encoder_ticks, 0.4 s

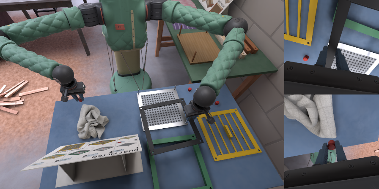R joints 101 66 -98 121 95 -89 55, 653 -332 106, 0 1 -100, 0 -100 -1, 21. L joints 101 43 -101 89 97 -86 49, 872 257 103, 1 0 -100, 6 -100 0, 23. Torso joints 527. Base. Camera 1159 -60 833, -54 10 -83, 17 99 0
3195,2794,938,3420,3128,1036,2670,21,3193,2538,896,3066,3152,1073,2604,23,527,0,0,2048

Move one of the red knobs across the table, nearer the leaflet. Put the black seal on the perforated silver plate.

3189,2863,929,3374,3111,1032,2555,0,3203,2618,895,3237,3141,1077,2657,0,527,0,0,2048
